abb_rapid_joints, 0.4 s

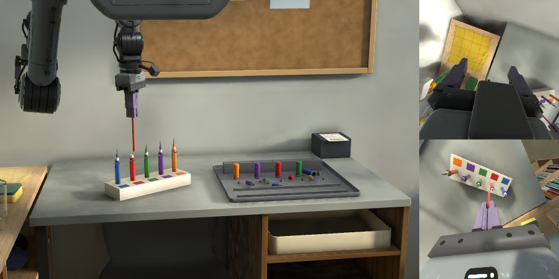R joints 84 -5 -113 95 -68 -8 129, 332 71 246, 0 0 -100, -88 48 0, 5. L joints -2 8 9 122 4 -96 -2, 466 368 326, 40 19 -90, 17 -98 -12, 94. Torso joints 698. Base. Camera -1459 81 579, 96 -13 -23, -14 -99 0
T_ROB_R: MoveAbsJ [83.6,-4.9,-113.1,95.1,-68.1,-8.1,128.6], vmax, fine, tool0;
T_ROB_R: g_MoveTo 4.7;
T_ROB_L: MoveAbsJ [-2.1,8.0,8.9,122.0,3.8,-96.0,-2.1], vmax, fine, tool0;
T_ROB_L: g_MoveTo 94.0;
Set_torso [697.6];
Set_base [0.0,0.0,0.0];

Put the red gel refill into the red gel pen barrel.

T_ROB_R: MoveAbsJ [83.5,-8.2,-113.1,91.6,-71.3,-4.8,129.0], vmax, fine, tool0;
T_ROB_R: g_MoveTo 4.2;
Set_base [0.0,0.1,0.0];
